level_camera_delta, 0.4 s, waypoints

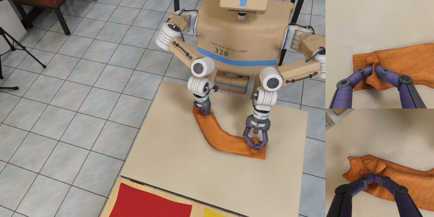R 94 1092 740, 15 99 9, 54 0 -84, 0, tips 0 -20 146, 0 -6 143. L 272 1092 565, -15 91 -39, -93 0 36, 0, tips 0 -2 143, 0 -19 144. Base. Camera 1894, -8 81 58, 100 9 0

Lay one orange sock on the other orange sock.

R499500501t500513495i500485491 L498500500500500500499t500477483i500538479 B500500500
